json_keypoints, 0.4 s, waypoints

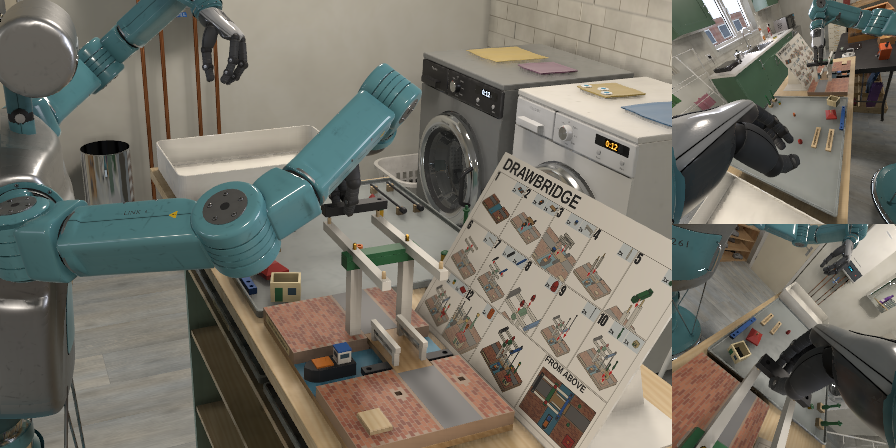R 571 -232 199, 0 2 -100, -4 100 2, 15, tips 15 31 124, 21 61 125, 4 61 125. L 506 276 292, -27 -26 -93, -71 71 0, 19, tips 15 -29 124, 22 -63 126, 4 -64 125. Base. Camera 117 -1331 673, 34 85 -39, 93 -37 1
{"right": {"points": [570.0, -234.1, 319.4, 571.3, -249.3, 199.1, 569.9, -214.5, 199.7], "thumb": [15.2, 31.4, 124.0], "index": [20.6, 61.2, 124.8], "middle": [3.8, 61.2, 125.1]}, "left": {"points": [537.9, 307.5, 403.3, 492.2, 289.9, 292.0, 519.9, 262.1, 292.0], "thumb": [15.1, -29.2, 124.0], "index": [21.7, -63.5, 125.9], "middle": [4.2, -63.6, 125.2]}, "base": [0.0, 0.0, 0.000]}

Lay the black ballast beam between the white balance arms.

{"right": {"points": [569.2, -231.6, 309.9, 570.4, -241.9, 189.9, 569.6, -221.5, 189.9], "thumb": [15.2, 47.4, 118.0], "index": [20.2, 50.8, 121.3], "middle": [4.8, 54.2, 122.1]}, "left": {"points": [537.9, 307.7, 403.3, 492.0, 290.3, 292.0, 520.2, 262.0, 291.9], "thumb": [15.0, -29.2, 124.0], "middle": [4.3, -63.1, 125.3]}}
